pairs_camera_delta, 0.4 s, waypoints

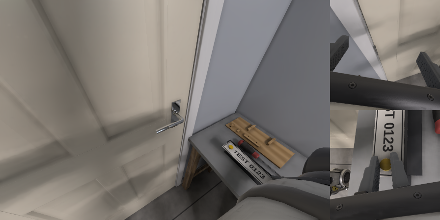R 395 257 435, -48 19 86, 73 -45 51, 18. L -480 104 -61, -23 -13 96, 96 16 25, 110. Base. Head -26 41. Camera 1365, 0 -75 -66

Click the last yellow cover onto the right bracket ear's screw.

R: position x=-5 y=+3 z=+10 rotation rx=+0.0 ry=+0.1 rz=+0.0 grip=-18 | L: position x=+0 y=+0 z=+0 | head pan=+0.1 tilt=+0.0
